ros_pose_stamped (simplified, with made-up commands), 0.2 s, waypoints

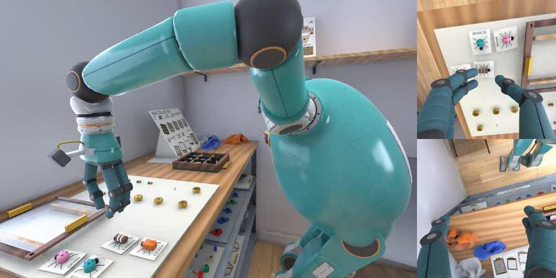R 291 -358 245, 0 0 -100, 0 100 0, 126, tips 0 -75 146, 12 74 147, -12 74 147. L 333 601 105, 2 -1 -100, 100 3 1, 30, tips 0 24 146, 12 -23 147, -12 -23 147. Base. Camera -43 822 299, 51 -84 -17, -86 -52 -3
right_pose: {position: {x: 0.2911, y: -0.3584, z: 0.2451}, orientation: {x: 0.001, y: 1.000, z: 0.001, w: 0.000}}
right_gripper: {position: 0.1261}
right_thumb: {thumb_x: 0.0000, thumb_y: -0.0749, thumb_z: 0.1456}
right_index: {index_x: 0.0115, index_y: 0.0736, index_z: 0.1467}
right_middle: {middle_x: -0.0115, middle_y: 0.0736, middle_z: 0.1467}
left_pose: {position: {x: 0.3330, y: 0.6015, z: 0.1050}, orientation: {x: 0.697, y: 0.717, z: 0.001, w: 0.010}}
left_gripper: {position: 0.0296}
left_thumb: {thumb_x: 0.0000, thumb_y: 0.0239, thumb_z: 0.1458}
left_index: {index_x: 0.0115, index_y: -0.0229, index_z: 0.1469}
left_middle: {middle_x: -0.0115, middle_y: -0.0226, middle_z: 0.1467}
base: {forward: 0.0000, left: 0.0000, turn_left: 0.000}

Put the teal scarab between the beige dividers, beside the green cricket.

right_pose: {position: {x: 0.2911, y: -0.3583, z: 0.2454}, orientation: {x: 0.001, y: 1.000, z: 0.001, w: 0.000}}
left_pose: {position: {x: 0.3217, y: 0.6448, z: 0.0910}, orientation: {x: 0.658, y: 0.753, z: 0.005, w: 0.011}}
left_gripper: {position: 0.0297}
left_thumb: {thumb_x: 0.0000, thumb_y: 0.0240, thumb_z: 0.1458}
left_index: {index_x: 0.0115, index_y: -0.0231, index_z: 0.1468}
left_middle: {middle_x: -0.0115, middle_y: -0.0227, middle_z: 0.1467}
base: {forward: 0.0003, left: -0.0003, turn_left: 0.000}
